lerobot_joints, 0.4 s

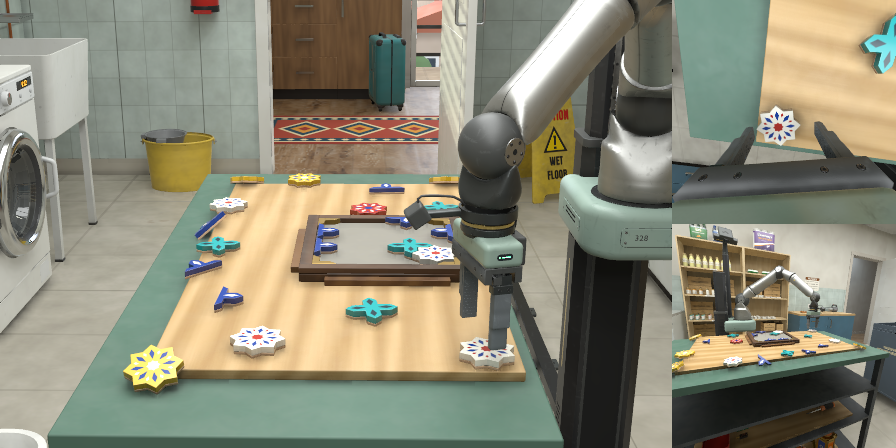R joints 16 48 -28 85 25 53 25, 533 -330 58, -1 0 -100, -97 -25 1, 86. Torso joints 511. Camera 1588 -478 529, -95 -3 -31, -3 100 -1
{"j1.pos": 15.7, "j2.pos": 47.9, "j3.pos": -27.8, "j4.pos": 85.4, "j5.pos": 25.0, "j6.pos": 53.2, "j7.pos": 24.7, "grip.pos": 78, "t1.pos": 510.7}

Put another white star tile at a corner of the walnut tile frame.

{"j1.pos": 15.6, "j2.pos": 49.0, "j3.pos": -26.9, "j4.pos": 84.8, "j5.pos": 25.6, "j6.pos": 52.3, "j7.pos": 24.5, "grip.pos": 78, "t1.pos": 510.7}
